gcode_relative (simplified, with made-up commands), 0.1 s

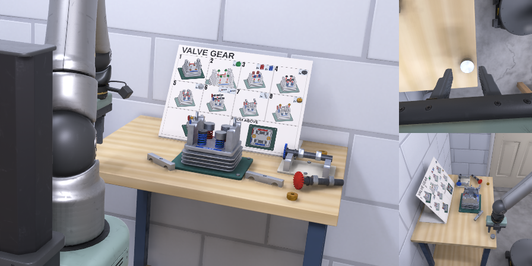R 483 156 66, 0 0 -100, -100 0 0, 45. Camera -808 -460 545, 92 24 -29, 28 -96 8

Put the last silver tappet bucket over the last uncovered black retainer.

G91 G1 X-0.5 Y1.2 Z-0.5
